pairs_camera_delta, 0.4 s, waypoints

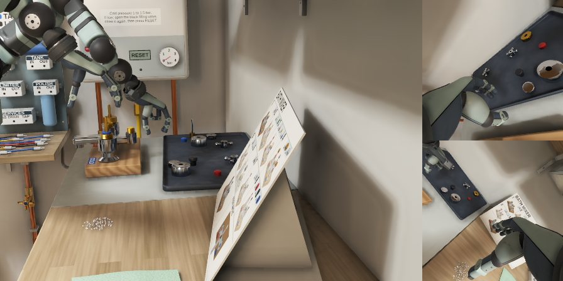R -253 -82 1034, 2 97 26, 99 -6 14, 81, tips 13 -10 103, 18 89 104, 3 90 105, -11 90 102. L -159 -31 1388, 2 96 26, -84 16 -51, 38, tips 13 -14 104, 20 -65 105, 5 -65 105, -9 -34 56. Base. Camera 433, -2 -97 -26

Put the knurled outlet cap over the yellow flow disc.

R: position x=+0 y=+0 z=+0 | L: position x=+40 y=+47 z=-22 rotation rx=-0.5 ry=-27.0 rz=-7.9 grip=-1 thumb thumb_x=+0 thumb_y=+0 thumb_z=+0 index index_x=+1 index_y=+0 index_z=+0 middle middle_x=+0 middle_y=+0 middle_z=+0 ring ring_x=+0 ring_y=+0 ring_z=+0 | base forward=+0 left=+0 turn_left=+0.0
